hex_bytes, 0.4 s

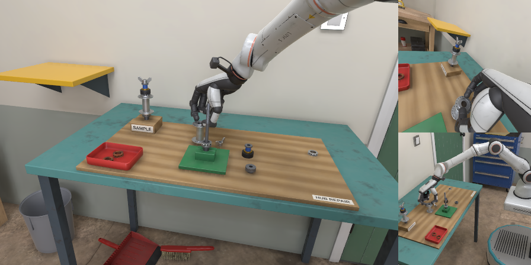R 15 324 790, -23 97 -12, -49 -1 87, 16, tips 24 39 155, 25 91 157, 9 61 100, -14 57 89, -30 56 80. Base. Camera 401, 2 41 91, 100 -4 0

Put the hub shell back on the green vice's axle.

8447FA712800800800FE280C8277F98087DF7E98008007BF8038107C17F780B7DF800800800
